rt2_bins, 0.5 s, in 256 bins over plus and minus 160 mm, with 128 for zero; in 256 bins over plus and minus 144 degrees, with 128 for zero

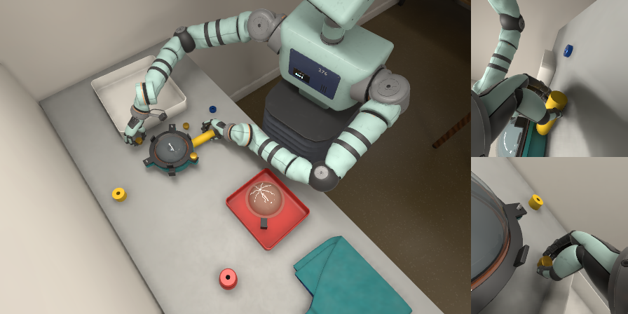R 616 -377 47, 0 0 -100, 99 -10 0, 19, tips 13 22 104, 17 53 105, 3 54 105. L 411 -214 23, 36 -40 -84, 19 92 -35, 25, tips 13 -20 104, 17 -58 105, 2 -58 105. Base. Camera 816 268 979, -37 -31 -88, -66 75 1

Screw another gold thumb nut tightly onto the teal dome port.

0 145 173 181 128 128 164 242 128 130 127 128 127 128 129 127 128 128 128 128 128 128 128 222 128 128 128 128 128 128 128 128 128 128 128 128
